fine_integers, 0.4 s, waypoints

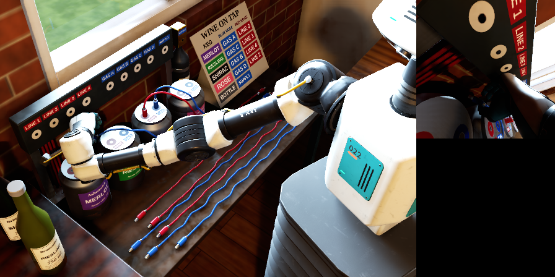R 390 -695 202, -41 -28 -87, -9 -93 35, 22, tips 15 28 124, 21 65 125, 4 65 125, -13 66 122, -28 68 110. Base. Camera 608 303 1187, -38 -58 -72, -85 53 1
38963,-69464,20182,27456,-2355,-5692,2162,1511,2841,12395,2104,6510,12548,394,6496,12528,-1266,6592,12184,-2785,6763,10968,0,0,0

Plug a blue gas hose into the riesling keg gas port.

38606,-69572,19892,27459,-2358,-5688,2184,1522,2818,12398,2102,6528,12552,396,6494,12532,-1268,6588,12187,-2777,6750,10966,7,12,1
